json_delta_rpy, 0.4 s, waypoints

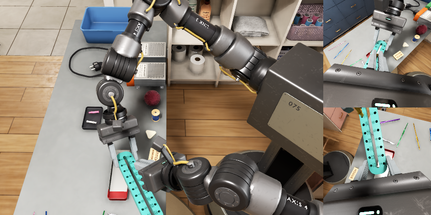R 553 -326 895, 28 55 -79, 95 -30 12, 50. L 558 -244 983, 10 -77 -63, -96 9 -27, 7. Camera 762 38 1675, -43 -44 -79, -72 70 0

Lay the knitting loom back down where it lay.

{"right": {"position": {"x": -12.8, "y": -142.8, "z": -7.4}, "rotation": {"roll": -2.7, "pitch": 2.3, "yaw": -9.9}, "grip": 0.36}, "left": {"position": {"x": -22.7, "y": -5.3, "z": 6.2}, "rotation": {"roll": 5.2, "pitch": -19.0, "yaw": -16.2}, "grip": 0.00}}
